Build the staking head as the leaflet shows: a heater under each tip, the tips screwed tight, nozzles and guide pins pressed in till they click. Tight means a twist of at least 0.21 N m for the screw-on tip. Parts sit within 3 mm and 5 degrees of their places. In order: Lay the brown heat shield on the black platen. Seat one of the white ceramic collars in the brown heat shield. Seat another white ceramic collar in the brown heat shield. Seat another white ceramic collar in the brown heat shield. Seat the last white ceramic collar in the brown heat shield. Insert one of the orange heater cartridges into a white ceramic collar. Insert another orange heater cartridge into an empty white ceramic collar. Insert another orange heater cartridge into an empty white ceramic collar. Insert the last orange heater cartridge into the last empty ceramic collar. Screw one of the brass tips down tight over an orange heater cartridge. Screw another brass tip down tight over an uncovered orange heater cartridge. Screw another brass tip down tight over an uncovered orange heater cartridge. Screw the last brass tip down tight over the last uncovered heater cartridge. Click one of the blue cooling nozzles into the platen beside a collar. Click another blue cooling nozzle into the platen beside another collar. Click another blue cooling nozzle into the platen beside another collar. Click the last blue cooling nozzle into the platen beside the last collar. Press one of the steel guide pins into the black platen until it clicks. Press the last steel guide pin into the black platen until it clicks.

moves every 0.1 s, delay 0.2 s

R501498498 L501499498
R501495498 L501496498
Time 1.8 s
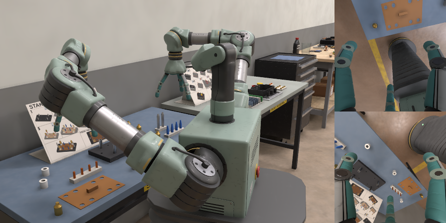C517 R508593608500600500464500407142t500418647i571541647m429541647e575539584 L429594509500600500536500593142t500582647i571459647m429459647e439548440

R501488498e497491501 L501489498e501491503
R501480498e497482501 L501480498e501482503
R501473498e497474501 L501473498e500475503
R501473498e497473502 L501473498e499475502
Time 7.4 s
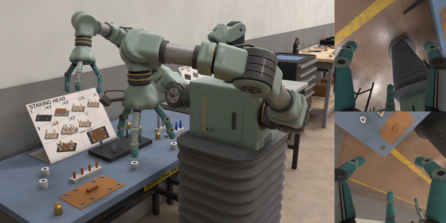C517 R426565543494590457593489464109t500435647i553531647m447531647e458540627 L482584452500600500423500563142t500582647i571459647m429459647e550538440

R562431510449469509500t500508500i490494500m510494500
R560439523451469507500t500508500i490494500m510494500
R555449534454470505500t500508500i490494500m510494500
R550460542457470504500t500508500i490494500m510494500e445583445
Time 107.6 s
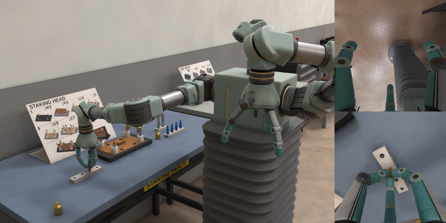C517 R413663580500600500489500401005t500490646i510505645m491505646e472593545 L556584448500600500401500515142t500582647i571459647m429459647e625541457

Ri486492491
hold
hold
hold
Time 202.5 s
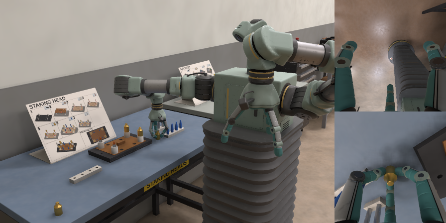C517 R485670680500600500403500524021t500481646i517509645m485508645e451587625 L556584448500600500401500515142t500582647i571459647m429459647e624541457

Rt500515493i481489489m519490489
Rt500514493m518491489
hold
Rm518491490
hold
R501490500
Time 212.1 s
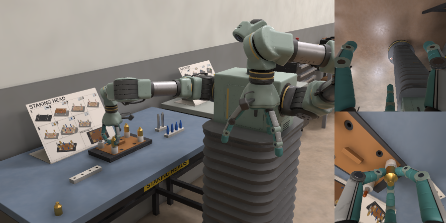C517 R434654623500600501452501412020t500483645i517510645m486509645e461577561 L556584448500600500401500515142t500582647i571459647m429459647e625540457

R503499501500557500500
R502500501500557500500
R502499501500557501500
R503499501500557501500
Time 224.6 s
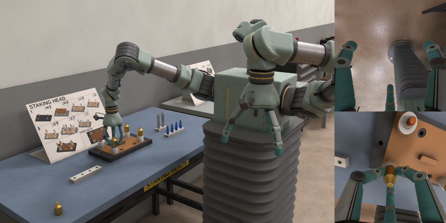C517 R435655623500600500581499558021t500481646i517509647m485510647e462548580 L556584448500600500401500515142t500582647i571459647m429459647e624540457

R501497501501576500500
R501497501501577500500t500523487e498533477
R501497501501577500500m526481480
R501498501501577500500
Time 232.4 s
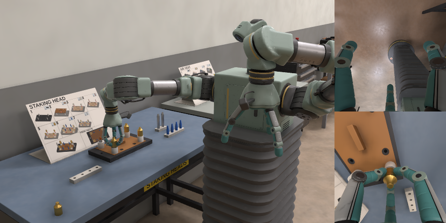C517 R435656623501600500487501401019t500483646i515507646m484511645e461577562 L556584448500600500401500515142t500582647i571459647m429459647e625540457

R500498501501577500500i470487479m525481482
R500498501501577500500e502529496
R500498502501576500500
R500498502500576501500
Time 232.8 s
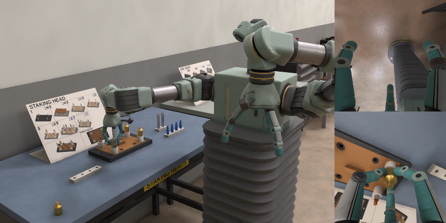C517 R435656623501600500422501437019t500483646i515508646m484510645e461585560 L556584448500600500401500515142t500582647i571459647m429459647e625540457

R500498502500577501500
R501498503500577500500
R501498503501577500500
R501498503501577500500
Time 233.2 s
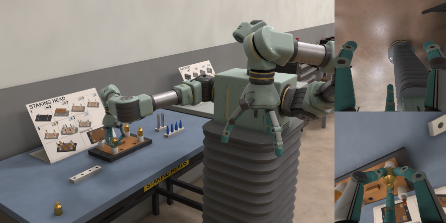C517 R435656622500600500402501519019t500483646i515508646m483510645e462595559 L556584448500600500401500515142t500582647i571459647m429459647e625541457

R502498503501577500500e505530504
R502498503500577500500
R503498503500577500500
R503498502500573500500
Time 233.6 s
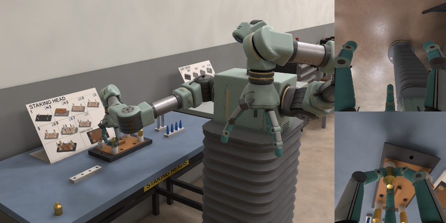C517 R434656622500600500461500592019t500483646i515508646m483510645e464607561 L556584448500600500401500515142t500582647i571459647m429459647e625540457

R503497502501553500500
R503497502501530500500i470487479m526481481
hold
hold
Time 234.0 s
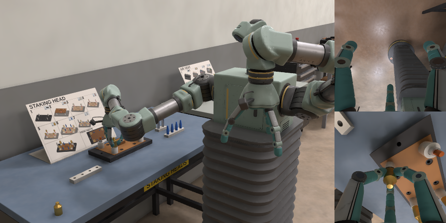C517 R434656623500600500523500597019t500483646i515508646m483510645e465614563 L556584448500600500401500515142t500582647i571459647m429459647e625540457

hold
hold
R503497501500497500500t500512494i484493491m514490492
R503497501500494500500t500501500i499500500m501500500
R503498501500491500500t500499500i501501500m499501500
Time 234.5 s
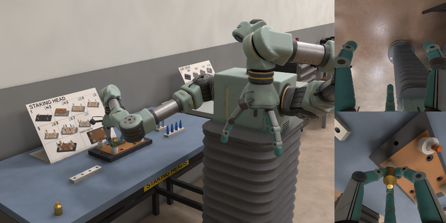C517 R434656623500600500529500596020t500483646i514508646m483509645e465616563 L556584448500600500401500515142t500582647i571459647m429459647e625540457

R503498501500487500500t500498500i502501500m498501500
R503498501500469500500t500497499i503501499m498502499
R503498501500449500500t500492499i508504499m494504500e497478492
R502498501500433499500t500488500i510506500m492505501
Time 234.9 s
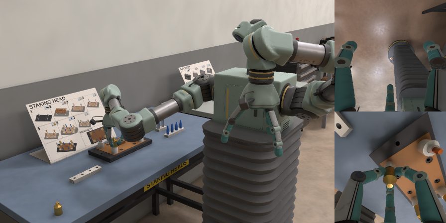C517 R434656623500600500518500598026t500479647i517510647m481511646e465614563 L556584448500600500401500515142t500582647i571459647m429459647e625540457

R501498500500426499500t500491500m495503501
R501499500500424499500t500497500
R501499500500423500500i501501500m499501500
R501499500500423500500e497468495
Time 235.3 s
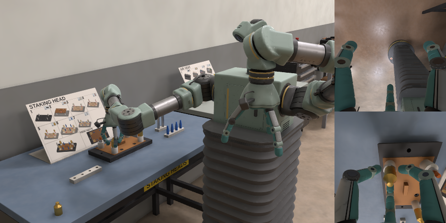C517 R435656623501600500448500585045t500468646i526515646m474515646e463604560 L556584448500600500401500515142t500582647i571459647m429459647e625540457

R501498501500423500500
R501498500500423500500
R501498501500423499500
R501498500500423499500
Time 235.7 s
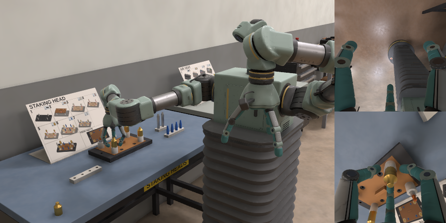C517 R435656623500600500401500515046t500469646i527515646m473516646e462594559 L556584448500600500401500515142t500582647i571459647m429459647e625541457

R501498501500423499500
R501498500500424500500
R501499500500424500500e499468505
R501499500500424500500
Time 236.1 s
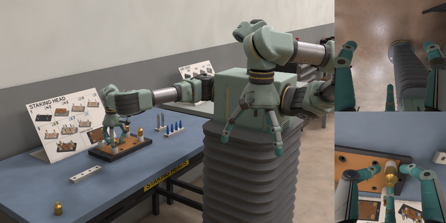C517 R435656623501600501425501433046t500469646i527515646m473516646e461584560 L556584448500600500401500515142t500582647i571459647m429459647e625540457

R501498500500423499500
R501498500500423499500
R501498500500423500500t500504500i497498500m503498500
R501499500500423500500i496498500m504498500
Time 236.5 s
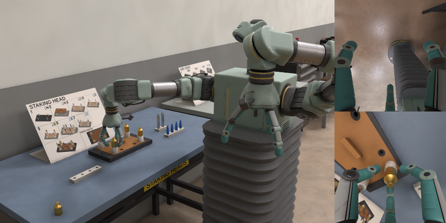C517 R435656623500600501503501400046t500469646i527516646m473516646e461574562 L556584448500600500401500515142t500582647i571459647m429459647e625540457

R502499500500423500500t500504500i496498500m504498500
R502498501500423500500t500505499i493496498m507496498e501469516
R502498501500423499500t500501500i499499500m501499500
R501498501500423500500t500505499i493496498m507496498
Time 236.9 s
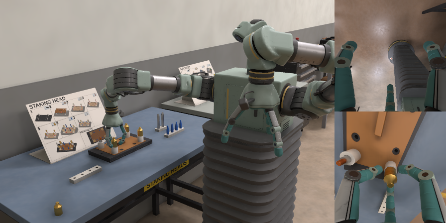C517 R434656623500600501571501430038t500473646i523514646m477514646e461566565 L556584448500600500401500515142t500582647i571459647m429459647e625540457

R501499500500423500500t500502501i499499501m501499501
R501499500500424500500t500503501i498499501m502499501e503469526
R501498500500428500500t500503501i498499501m498502501
R501498500500451500500t500505500i497498500
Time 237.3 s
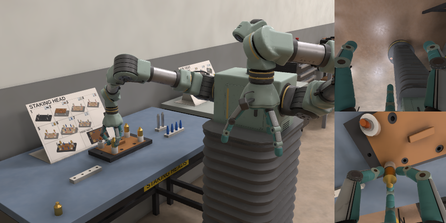C517 R435656623500600500600500510027t500478646i518510645m481511646e461556572 L556584448500600500401500515142t500582647i571459647m429459647e625540457

R501498500500476500500t500501500i496498500
R502499500500497500500i496498500
R502499500500509500500t500506498i496497498m505497498
R502498500500528500500t500516493i486491491m516490492
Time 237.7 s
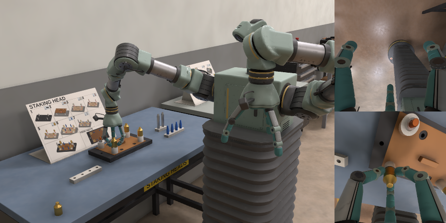C517 R434656623500600500574500567027t500479647i516510647m479512647e461548580 L556584448500600500401500515142t500582647i571459647m429459647e625540457

R502498500500546500500t500523488i476486483m525485485
R502498500500560500500t500526485i472485479m526484482
R502498500500566500500t500524486m524484483
R502498500500567501500i472487480
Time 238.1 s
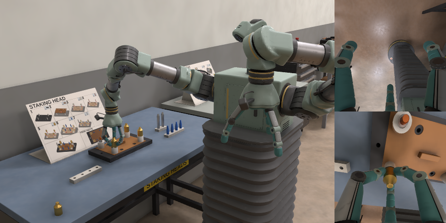C517 R434656623500600500592500539020t500482646i515507645m484511645e461553575 L556584448500600500401500515142t500582647i571459647m429459647e625540457

R502497500500568501500t500523487m524483483
R502497500500568501500
R501497500500568500500
R501497500500568500500e501528482
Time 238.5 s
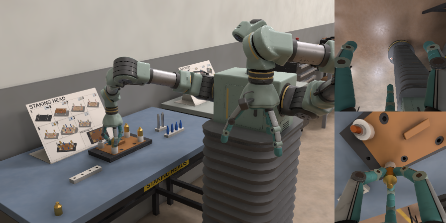C517 R435656623500600500593500464020t500482646i515507645m484511645e461563568 L556584448500600500401500515142t500582647i571459647m429459647e625540457

R501498500501568500500
R501498500501568500500t500521489i474489483m521484486
R501497500501568501500t500523487i471487480m523482483
R501497500500568501500e502527489
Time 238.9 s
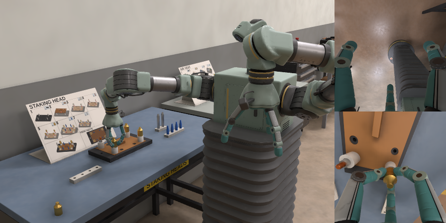C517 R435656623500600501550500414020t500482646i515507645m484511645e461570564 L556584448500600500401500515142t500582647i571459647m429459647e625540457

R500497501500565501500i471488480
R500498501500547501500m523482483
R500497501500526500500
hold
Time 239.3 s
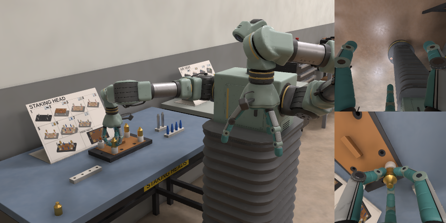C517 R435656623500600501476501403020t500482646i515507645m484511645e461579560 L556584448500600500401500515142t500582647i571459647m429459647e625540457

hold
hold
hold
R500497501500519501500
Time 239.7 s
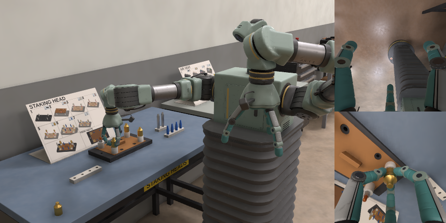C517 R435656623501600501455501411020t500482646i515507645m484511645e461582560 L556584448500600500401500515142t500582647i571459647m429459647e625540457

R500497501500538501500
R500497501500553500500e502518495
R500498501500557500500
R500497502500552500500i470489480m523481483
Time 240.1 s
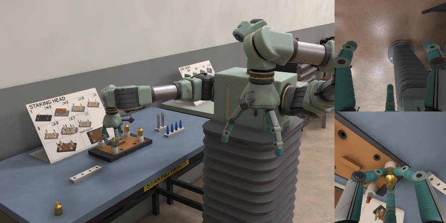C517 R435656623501600500434501425020t500482646i515507645m484511645e462586559 L556584448500600500401500515142t500582647i571459647m429459647e625540457

R500497502500544500500
R500497502500538500500
R501497502500535500500
R501497502500534500500
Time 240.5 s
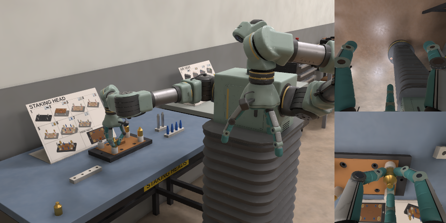C517 R435656622501600500406501467020t500482646i515508645m484510645e462591559 L556584448500600500401500515142t500582647i571459647m429459647e625541457

R501497502500534500500
R501497502500534500500
R501497503500534500500e501511501
R501497503500534500500
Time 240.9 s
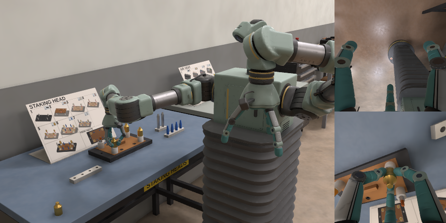C517 R435656622501600499401501511020t500482646i515508645m484510645e462597559 L556584448500600500401500515142t500582647i571459647m429459647e625541457

R502497503500534500500
R502497502500534500500
R502497502501533500500t501522488i469491480m521479483
R502497502501527500500
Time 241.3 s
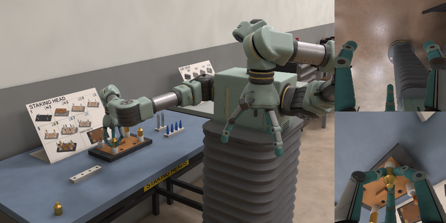C517 R434656622501600499412501547020t500483646i516506645m485512645e463600560 L556584448500600500401500515142t500582647i571459647m429459647e625540457

R502497502500520500500t501522488i467494479m519477483
R502497502500515500500
R502497502500513500500t501522488i466495479m518475483
R501498500500500500500
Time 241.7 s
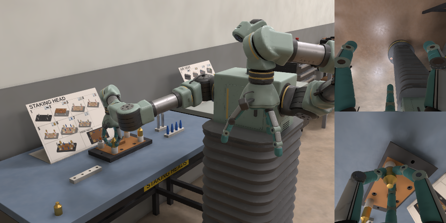C517 R434656623501600499428501569019t500483646i517504645m487513644e463603560 L556584448500600500401500515142t500582647i571459647m429459647e625540457

Rt501522488i466497479m518474483
hold
R502498501t501522488i466497479m518473482
Rt501522488m518473482
